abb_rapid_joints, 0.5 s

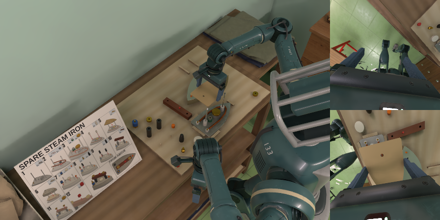R joints 114 71 -107 122 -80 87 -13, 378 -286 169, 5 6 -100, 89 -45 1, 99. L joints -26 132 53 130 -50 80 -115, 299 187 265, 0 0 -100, 0 -100 0, 110. Torso joints 349. Base. Camera 245 739 1361, 18 -58 -79, -95 -31 0
T_ROB_R: MoveAbsJ [114.5,71.2,-107.1,122.2,-79.9,86.5,-13.1], vmax, fine, tool0;
T_ROB_R: g_MoveTo 98.9;
T_ROB_L: MoveAbsJ [-26.5,132.0,53.4,130.1,-50.1,79.6,-115.2], vmax, fine, tool0;
T_ROB_L: g_MoveTo 110.0;
Set_torso [348.7];
Set_base [0.0,0.0,0.0];

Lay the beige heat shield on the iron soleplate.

T_ROB_R: MoveAbsJ [112.9,68.0,-106.1,129.7,-80.3,84.0,-2.8], vmax, fine, tool0;
T_ROB_R: g_MoveTo 86.9;
T_ROB_L: MoveAbsJ [-26.4,131.9,53.4,130.1,-50.1,79.6,-115.2], vmax, fine, tool0;
